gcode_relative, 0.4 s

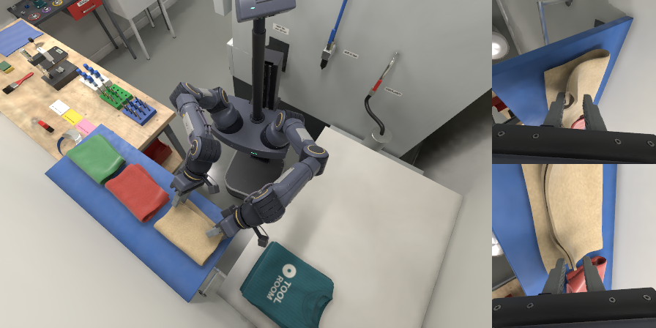R 627 -30 1332, 62 -30 -73, 70 -21 68, 26. L 671 117 1330, 45 -62 -65, 70 -21 68, 27. Base. Camera 722 273 2055, -38 -19 -91, -38 93 -3

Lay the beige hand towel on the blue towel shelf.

T1 G91 G1 X-27.9 Y8.0 Z8.8 A-0.1 B-0.6 C0.6 S39.7
T2 G91 G1 X-28.0 Y8.6 Z9.0 A0.0 B-0.5 C0.2 S39.6
